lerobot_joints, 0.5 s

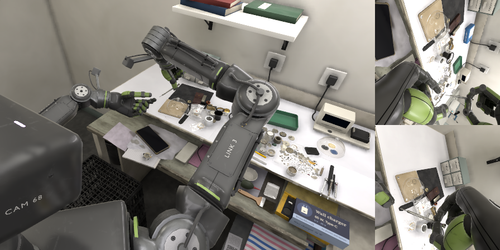R joints 124 46 -106 90 75 -92 40, 543 -330 1112, -14 -37 -92, 98 -17 -8, 0, tips 17 37 106, 19 51 108, 6 44 67, -10 42 59, -22 41 54. L joints 73 -4 -59 52 117 -54 91, 544 -237 1079, -33 -89 31, -35 42 84, 11, tips 15 -28 124, 15 -65 125, 6 -44 74, -10 -40 66, -21 -39 60. Torso joints 369. Camera -110 -171 1544, 71 -23 -67, -25 -97 7
{"right_j1.pos": 124.0, "right_j2.pos": 45.9, "right_j3.pos": -106.0, "right_j4.pos": 89.7, "right_j5.pos": 75.2, "right_j6.pos": -92.1, "right_j7.pos": 39.8, "right_grip.pos": 0, "right_thumb_x.pos": 17.3, "right_thumb_y.pos": 37.5, "right_thumb_z.pos": 106.2, "right_index_x.pos": 19.3, "right_index_y.pos": 51.3, "right_index_z.pos": 107.7, "right_middle_x.pos": 6.2, "right_middle_y.pos": 43.6, "right_middle_z.pos": 66.7, "right_ring_x.pos": -9.7, "right_ring_y.pos": 41.6, "right_ring_z.pos": 59.3, "right_little_x.pos": -21.6, "right_little_y.pos": 40.8, "right_little_z.pos": 53.8, "left_j1.pos": 73.5, "left_j2.pos": -3.6, "left_j3.pos": -58.8, "left_j4.pos": 51.5, "left_j5.pos": 116.6, "left_j6.pos": -53.7, "left_j7.pos": 91.2, "left_grip.pos": 12, "left_thumb_x.pos": 15.1, "left_thumb_y.pos": -28.4, "left_thumb_z.pos": 124.1, "left_index_x.pos": 15.4, "left_index_y.pos": -65.5, "left_index_z.pos": 125.2, "left_middle_x.pos": 6.5, "left_middle_y.pos": -43.6, "left_middle_z.pos": 73.9, "left_ring_x.pos": -9.6, "left_ring_y.pos": -39.9, "left_ring_z.pos": 66.2, "left_little_x.pos": -21.1, "left_little_y.pos": -39.3, "left_little_z.pos": 60.0, "t1.pos": 368.8}

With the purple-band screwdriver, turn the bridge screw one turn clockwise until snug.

{"right_j1.pos": 124.0, "right_j2.pos": 45.8, "right_j3.pos": -106.0, "right_j4.pos": 89.7, "right_j5.pos": 75.2, "right_j6.pos": -92.1, "right_j7.pos": 39.8, "right_grip.pos": 0, "right_thumb_x.pos": 17.6, "right_thumb_y.pos": 40.3, "right_thumb_z.pos": 105.2, "right_index_x.pos": 20.0, "right_index_y.pos": 48.7, "right_index_z.pos": 106.1, "right_middle_x.pos": 6.2, "right_middle_y.pos": 43.6, "right_middle_z.pos": 67.2, "right_ring_x.pos": -9.8, "right_ring_y.pos": 41.4, "right_ring_z.pos": 59.6, "right_little_x.pos": -21.1, "right_little_y.pos": 40.0, "right_little_z.pos": 54.4, "left_j1.pos": 72.2, "left_j2.pos": -8.8, "left_j3.pos": -60.7, "left_j4.pos": 44.8, "left_j5.pos": 127.9, "left_j6.pos": -48.5, "left_j7.pos": 79.4, "left_grip.pos": 4, "left_thumb_x.pos": 15.1, "left_thumb_y.pos": -34.3, "left_thumb_z.pos": 123.4, "left_index_x.pos": 15.2, "left_index_y.pos": -59.4, "left_index_z.pos": 124.0, "left_middle_x.pos": 6.5, "left_middle_y.pos": -43.6, "left_middle_z.pos": 72.8, "left_ring_x.pos": -9.5, "left_ring_y.pos": -39.9, "left_ring_z.pos": 64.6, "left_little_x.pos": -21.1, "left_little_y.pos": -39.3, "left_little_z.pos": 59.0, "t1.pos": 369.0}
